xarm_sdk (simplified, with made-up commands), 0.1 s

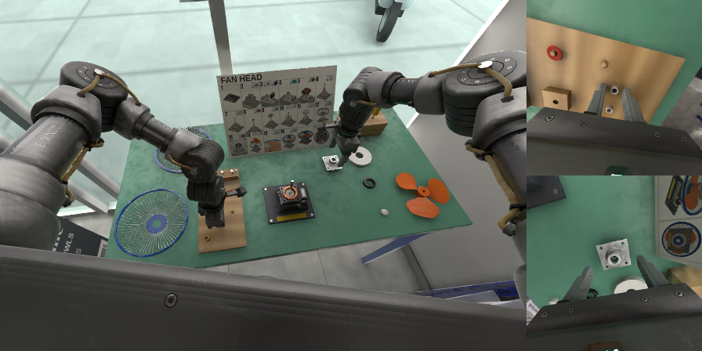R 627 -204 74, 0 0 -100, 97 26 0, 78. L 356 175 25, 0 0 -100, -97 -26 0, 29. Camera 119 8 697, 53 6 -85, 11 -99 0
right.set_servo_cartesian([627.0, -204.3, 73.9, 180.0, 0.0, 105.2])
right.set_gripper_position(600)
left.set_servo_cartesian([356.2, 174.9, 24.9, -180.0, 0.0, -75.2])
left.set_gripper_position(226)

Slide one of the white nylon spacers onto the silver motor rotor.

right.set_servo_cartesian([627.0, -204.3, 73.8, 180.0, 0.0, 105.1])
left.set_servo_cartesian([356.2, 175.0, 24.9, -180.0, 0.0, -74.8])
left.set_gripper_position(2)
